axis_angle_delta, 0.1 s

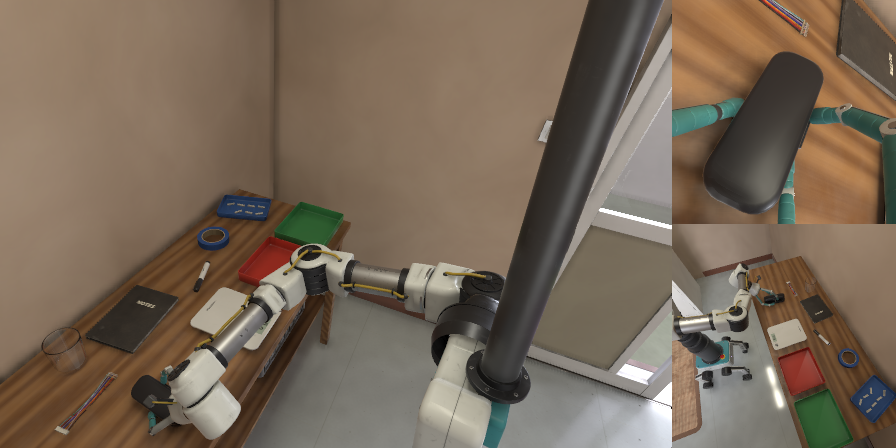R 629 137 25, 71 -14 -69, 4 -97 24, 55, tips 0 -48 198, 25 17 198, -19 15 197. Base. Camera 97 434 938, 35 -73 -58, -87 -49 10

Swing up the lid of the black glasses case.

position: -0.3 0.1 -0.1; rotation: -0.28 -0.96 -0.05 10.2; gripper: 4.2; thumb: 0.0 4.3 -1.0; index: -2.0 -3.2 -1.1; middle: 0.9 -2.8 -0.8
base: 0.0 0.0 0.0
